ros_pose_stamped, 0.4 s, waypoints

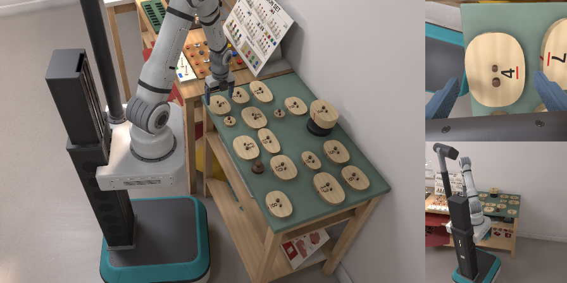R 322 293 50, 0 0 -100, 93 36 0, 95. Base. Camera 182 -898 1156, 6 65 -76, 100 -8 1
pose: {position: {x: 0.3221, y: 0.2927, z: 0.0498}, orientation: {x: -0.565, y: -0.825, z: -0.002, w: 0.001}}
gripper: {position: 0.0951}
base: {forward: 0.0000, left: 0.0000, turn_left: 0.000}

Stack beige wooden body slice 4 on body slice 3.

pose: {position: {x: 0.3219, y: 0.2915, z: 0.0138}, orientation: {x: -0.565, y: -0.825, z: -0.002, w: 0.001}}
